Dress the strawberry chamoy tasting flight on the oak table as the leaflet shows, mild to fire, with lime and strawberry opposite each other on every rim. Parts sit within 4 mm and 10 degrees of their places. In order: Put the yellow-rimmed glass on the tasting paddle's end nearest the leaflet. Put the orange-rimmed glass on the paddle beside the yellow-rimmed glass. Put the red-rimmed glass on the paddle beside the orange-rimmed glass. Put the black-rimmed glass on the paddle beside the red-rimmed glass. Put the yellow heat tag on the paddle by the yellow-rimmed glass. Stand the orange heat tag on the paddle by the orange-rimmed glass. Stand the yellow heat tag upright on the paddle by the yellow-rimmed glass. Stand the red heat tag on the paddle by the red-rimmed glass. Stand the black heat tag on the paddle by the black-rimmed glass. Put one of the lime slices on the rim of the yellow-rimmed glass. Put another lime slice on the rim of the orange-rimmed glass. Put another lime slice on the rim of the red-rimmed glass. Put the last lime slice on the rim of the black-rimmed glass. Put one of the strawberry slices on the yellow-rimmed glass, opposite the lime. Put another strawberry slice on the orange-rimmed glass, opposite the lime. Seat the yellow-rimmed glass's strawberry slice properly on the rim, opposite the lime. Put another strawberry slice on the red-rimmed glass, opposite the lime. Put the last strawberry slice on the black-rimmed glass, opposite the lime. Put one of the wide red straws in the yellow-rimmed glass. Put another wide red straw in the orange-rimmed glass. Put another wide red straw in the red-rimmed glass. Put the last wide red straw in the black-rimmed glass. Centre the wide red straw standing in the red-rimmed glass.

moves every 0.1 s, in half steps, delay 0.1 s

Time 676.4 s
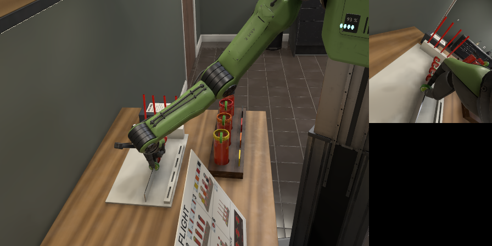C533 R461685474501600505515495599000t515536625i516557626m507544574r490540566e519611476

Rt500503498i501495498
Rt501507497i502491497m500500497r500500498
R500496500t501508497i501493497r500500497
R500478498502498500500t501509497i500496498m500500497
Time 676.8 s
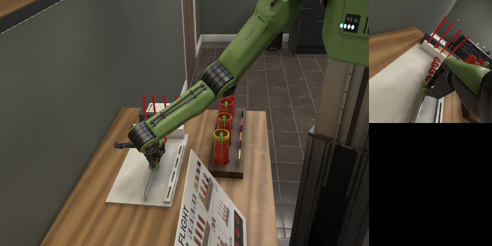C533 R461685474501600505515495599000t515535625i517553626m507544574r490540566e519611476

R500458498504496502500i500497498m500500497r500500497
R500456502502488502500
R500464504500480502500i501498498m500500497r500500497
R500472506498470502500
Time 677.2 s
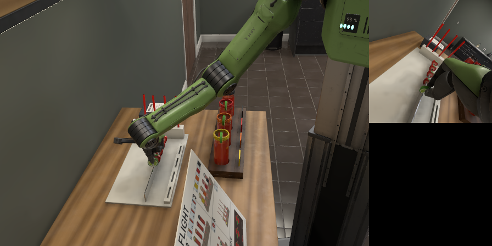C533 R461678474499600507509493599000t515535625i517552626m507544569r490540561e521611482

R502476504496462504500m500500497r500501498
R506478502496460504500
R508476501496460504500t502507498i501493498m500501498r499501499
R508478501498460504500
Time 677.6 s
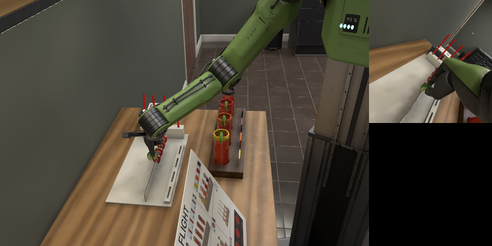C533 R462674475496600505486494599000t515538624i517555625m507544566r490541559e525612491

R508478501498460504500
R508480499498460504500
R508480499498460504500
R510480499500460504500
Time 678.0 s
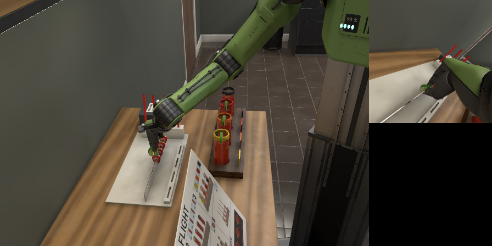C533 R463669475491600502459495591000t515538624i517555626m507545565r489542559e529609503

R510478497500458506500
R510478497500458506500
R512480497500460506500
R514480495500460504500
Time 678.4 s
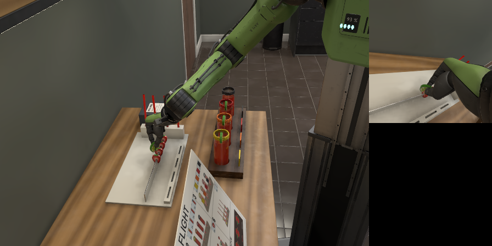C533 R465664475488599499434492575000t515538624i517555626m507545565r489542559e531603515

R513478493500460504500
R513476491502460504500
R515476491502460502500
R515476489504460502500
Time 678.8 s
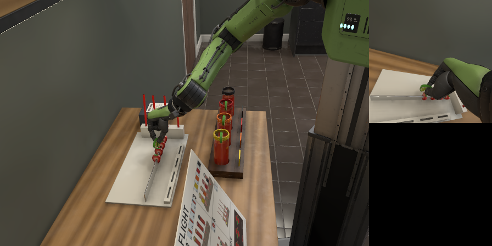C533 R467659473485599496416490553000t515538624i517555626m507545565r489542559e531594525

R515476487504460500500
R515476485506460500500
R515478483506460500500
R513478481506460498500
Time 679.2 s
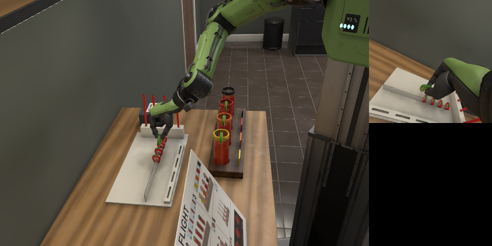C533 R470654471486599495404488527000t515538624i517555626m507545565r489542559e526581531

R512480479508460497500
R512482479508462497500
R512484479508466495500
R511488483508472495500
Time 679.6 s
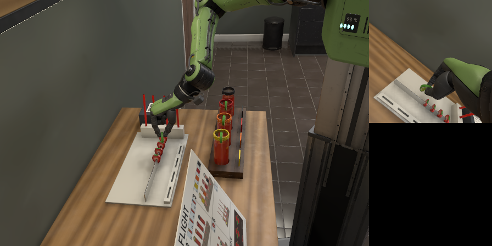C533 R473650467488599497401488498000t516538624i517555626m507545565r489542559e516567531

R509492485506478496500
R507496491504488498500
hold
hold
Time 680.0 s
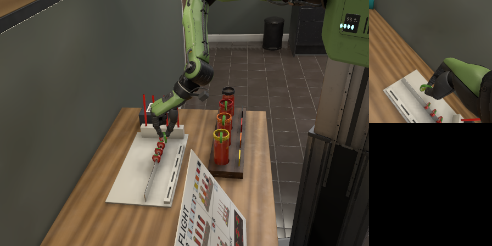C533 R475648464491600499402491481000t516538624i517555626m507545565r489542559e509557528

hold
hold
B493500492
B482500478
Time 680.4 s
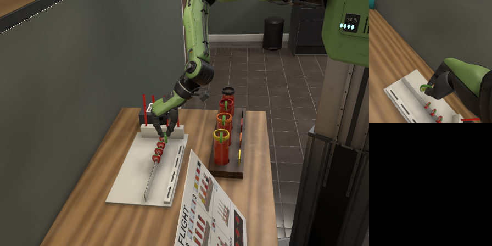C533 R475648464491600499402491482000t516538624i517555626m507545565r489542559e509557528

R502498504 B468501460
R507496511 B457502445
B448503434
B443504429
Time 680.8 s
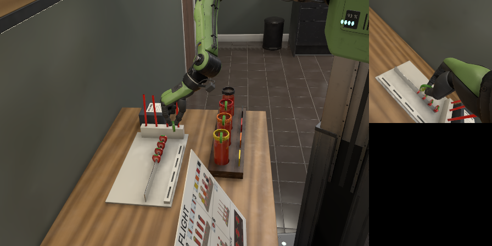C533 R483649485491600501401492491000t516538624i517555626m507545565r489542559e524556545

B441504426
B442504428
Rt502506499r500501499 B447503434
B454503444
